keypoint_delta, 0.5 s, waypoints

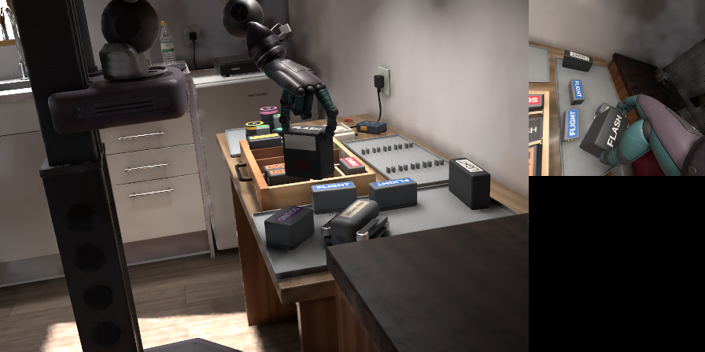R 57 242 996, -1 100 0, 83 1 -56, 75, tips 15 1 125, 24 91 125, 6 91 125, -10 43 56, -22 41 51. Base. Camera 1195, -3 31 95, 100 10 0

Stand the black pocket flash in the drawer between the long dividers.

R530504615550501520455498479t500516501i499492501m500492499r500500500l500500500 B500500500
